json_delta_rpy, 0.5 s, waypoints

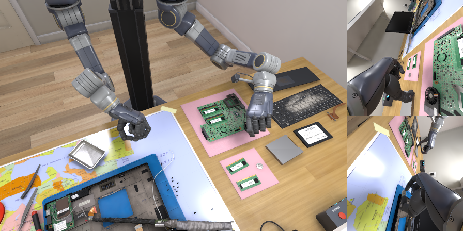R 585 50 61, 58 3 -82, -4 100 0, 7, tips 17 31 107, 18 62 108, 6 46 63, -10 43 56, -22 42 51. L 588 456 61, 49 17 -86, -73 62 -29, 34, tips 15 -7 121, 17 -69 108, 6 -43 74, -10 -40 66, -21 -39 60. Camera 961 145 678, -61 5 -79, 8 100 0

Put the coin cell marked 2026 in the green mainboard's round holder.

{"right": {"position": {"x": 13.2, "y": -114.5, "z": -11.8}, "rotation": {"roll": -0.1, "pitch": 0.3, "yaw": -5.8}, "grip": 0.00, "thumb": {"thumb_x": 0.1, "thumb_y": 4.0, "thumb_z": -3.0}, "index": {"index_x": 1.0, "index_y": -5.0, "index_z": -3.0}, "middle": {"middle_x": 0.0, "middle_y": 0.0, "middle_z": 0.1}, "ring": {"ring_x": -0.3, "ring_y": 0.5, "ring_z": -0.3}, "little": {"little_x": 0.4, "little_y": 0.0, "little_z": -0.1}}, "left": {"position": {"x": 72.1, "y": 4.8, "z": -21.9}, "rotation": {"roll": 12.8, "pitch": 2.3, "yaw": 0.8}, "grip": 0.17, "thumb": {"thumb_x": 1.6, "thumb_y": -16.7, "thumb_z": -13.9}, "index": {"index_x": -0.2, "index_y": 0.6, "index_z": 0.0}, "middle": {"middle_x": 0.0, "middle_y": -0.4, "middle_z": 0.6}, "ring": {"ring_x": 0.0, "ring_y": 0.0, "ring_z": -0.1}, "little": {"little_x": 0.4, "little_y": 0.0, "little_z": 0.0}}}
